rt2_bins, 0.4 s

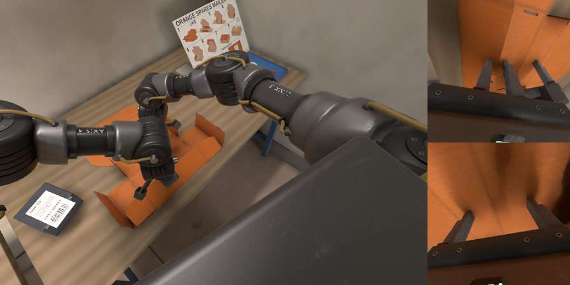R 569 -65 17, -7 25 -97, -96 -27 0, 98. L 466 -61 65, 40 -4 -92, 89 25 37, 24. Base. Camera 107 -38 686, 49 -30 -82, -53 -85 0

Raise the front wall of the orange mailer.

0 128 128 128 128 128 128 25 132 129 121 128 128 128 199 128 128 128
